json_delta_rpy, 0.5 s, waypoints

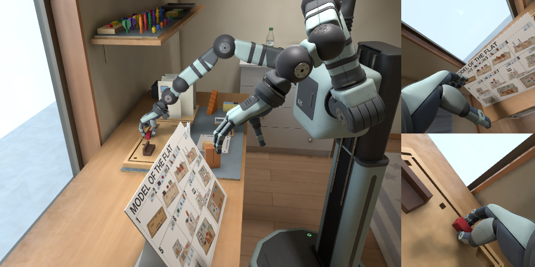R 672 -306 805, 1 -1 -100, 98 -22 1, 16, tips 13 26 104, 19 55 105, 5 54 105, -9 36 47. L 433 357 1105, 0 0 -100, -100 0 0, 81, tips 13 10 103, 18 -89 104, 3 -89 105, -11 -90 102. Base. Camera 588 978 1458, -10 -88 -46, -99 11 -1

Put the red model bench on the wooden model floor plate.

{"right": {"position": {"x": -0.2, "y": 0.1, "z": -0.7}, "rotation": {"roll": 0.0, "pitch": 0.1, "yaw": 0.0}, "grip": 0.34, "thumb": {"thumb_x": -0.2, "thumb_y": -6.5, "thumb_z": 0.3}, "index": {"index_x": 0.2, "index_y": 4.7, "index_z": 0.2}, "middle": {"middle_x": 0.1, "middle_y": 5.9, "middle_z": 0.3}, "ring": {"ring_x": 0.0, "ring_y": -1.0, "ring_z": 2.0}}, "left": {"position": {"x": 0.1, "y": -0.1, "z": 0.0}, "rotation": {"roll": 0.1, "pitch": 0.0, "yaw": 0.0}}, "base": {"forward": 0.0, "left": -0.1, "turn_left": 0.0}}
